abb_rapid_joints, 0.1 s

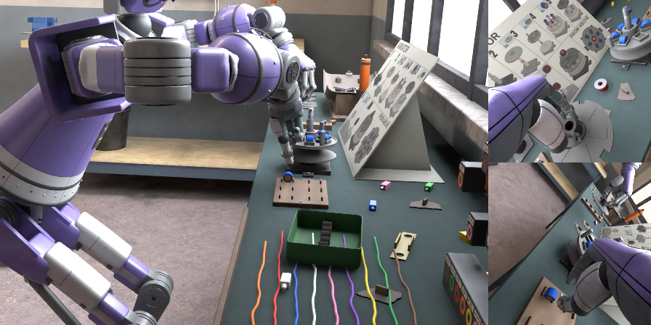R joints 137 60 -102 123 103 -47 -35, 458 -106 63, 23 -1 -97, 2 100 0, 11, tips 15 28 125, 15 65 126, 6 43 74, -10 40 66. L joints 103 85 -55 118 93 -66 3, 474 308 113, 0 0 -100, -87 50 0, 16, tips 15 -30 124, 23 -61 125, 6 -60 125, -10 -43 55. Torso joints 299. Base. Camera 448 -1292 400, -7 96 -29, 100 7 2
T_ROB_R: MoveAbsJ [137.1,60.3,-102.5,123.0,102.7,-47.0,-35.0], vmax, fine, tool0;
T_ROB_R: g_MoveTo 11.3;
T_ROB_R: Set_thumb [15.2,28.1,124.6];
T_ROB_R: Set_index [15.1,65.5,126.0];
T_ROB_R: Set_middle [6.3,43.2,74.1];
T_ROB_R: Set_ring [-9.9,40.2,66.1];
T_ROB_L: MoveAbsJ [103.3,85.2,-55.3,118.3,92.8,-66.0,3.4], vmax, fine, tool0;
T_ROB_L: g_MoveTo 15.6;
T_ROB_L: Set_thumb [14.9,-30.0,124.2];
T_ROB_L: Set_index [23.3,-60.7,125.4];
T_ROB_L: Set_middle [5.8,-60.5,125.1];
T_ROB_L: Set_ring [-10.0,-43.2,55.4];
Set_torso [298.7];
Set_base [0.0,0.0,0.0];

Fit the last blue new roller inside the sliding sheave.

T_ROB_R: MoveAbsJ [136.2,60.5,-102.9,123.1,101.8,-46.3,-35.2], vmax, fine, tool0;
T_ROB_R: g_MoveTo 10.9;
T_ROB_R: Set_thumb [15.4,28.1,124.6];
T_ROB_R: Set_index [14.9,65.2,125.9];
T_ROB_R: Set_middle [6.3,43.0,73.6];
T_ROB_R: Set_ring [-9.9,40.1,65.6];
T_ROB_L: MoveAbsJ [103.5,85.1,-55.2,118.3,92.9,-66.1,3.4], vmax, fine, tool0;
T_ROB_L: g_MoveTo 1.2;
T_ROB_L: Set_thumb [16.7,-48.3,118.2];
T_ROB_L: Set_index [21.4,-50.1,121.6];
T_ROB_L: Set_middle [5.6,-50.0,120.3];
T_ROB_L: Set_ring [-10.0,-43.2,55.3];
Set_base [0.1,-0.2,0.0];
